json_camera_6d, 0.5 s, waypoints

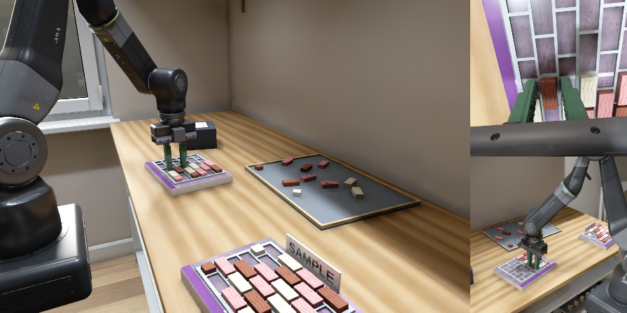R -161 25 952, 2 94 33, 87 -18 47, 28. Base. Camera 370, -2 -95 -32
{"arm": {"position": [-0.161, 0.025, 0.952], "rotation": [-0.500, -0.272, 0.822, 0.865, -0.183, 0.467], "gripper": 0.028}, "base": [0.000, 0.000, 0.000]}

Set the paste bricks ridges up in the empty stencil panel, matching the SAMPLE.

{"arm": {"position": [-0.149, 0.003, 0.947], "rotation": [-0.454, -0.279, 0.846, 0.890, -0.167, 0.423], "gripper": 0.028}, "base": [0.000, 0.000, 0.000]}
